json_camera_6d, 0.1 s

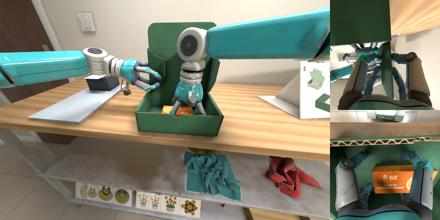R 72 25 380, 0 85 53, -61 -42 67, 100, tips 0 -57 123, 57 0 123, 0 57 123, -57 0 123. L -24 -107 389, 96 26 8, -12 12 99, 28, tips 0 23 121, 16 0 121, 0 -19 120, -27 0 121. Base. Head 12 32. Camera 235, 0 -85 -53
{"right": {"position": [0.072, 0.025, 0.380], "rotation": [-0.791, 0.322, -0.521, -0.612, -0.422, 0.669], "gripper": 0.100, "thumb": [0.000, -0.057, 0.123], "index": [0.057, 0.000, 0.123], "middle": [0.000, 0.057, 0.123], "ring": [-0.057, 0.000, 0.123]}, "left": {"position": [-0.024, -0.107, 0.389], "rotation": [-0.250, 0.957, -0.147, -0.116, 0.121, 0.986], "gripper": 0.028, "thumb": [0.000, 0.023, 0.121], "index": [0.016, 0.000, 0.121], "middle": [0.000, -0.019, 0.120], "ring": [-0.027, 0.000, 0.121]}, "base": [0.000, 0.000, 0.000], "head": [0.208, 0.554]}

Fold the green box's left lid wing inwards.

{"right": {"position": [0.072, 0.033, 0.384], "rotation": [-0.790, 0.318, -0.524, -0.613, -0.420, 0.669], "gripper": 0.100, "thumb": [0.000, -0.057, 0.123], "index": [0.059, 0.000, 0.123], "middle": [0.000, 0.056, 0.123], "ring": [-0.057, 0.000, 0.124]}, "left": {"position": [-0.025, -0.107, 0.391], "rotation": [-0.251, 0.957, -0.147, -0.116, 0.121, 0.986], "gripper": 0.014, "thumb": [0.000, 0.015, 0.119], "index": [0.001, 0.000, 0.115], "middle": [0.000, -0.011, 0.118], "ring": [-0.016, 0.000, 0.118]}, "base": [0.000, 0.000, 0.000], "head": [0.208, 0.554]}
